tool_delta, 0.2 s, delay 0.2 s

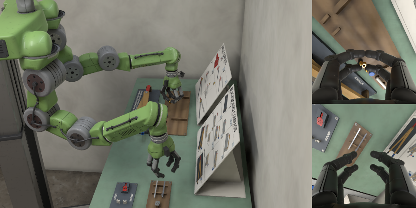R 0 912 1084, 11 99 9, 88 -14 46, 29, tips 18 -23 147, 18 22 147, -18 22 147, -18 -23 147. L 48 989 1711, 0 100 0, 71 0 -71, 0, tips 18 8 130, 18 -5 130, -18 -11 131, -18 12 131. Base. Camera 1035, -2 51 86, 100 4 0

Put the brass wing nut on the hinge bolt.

R500500500500500500499t500500499i500501500m500501500r500500500 L499423477500500494500t500498500i500503499m500504498r500497498 B500500500
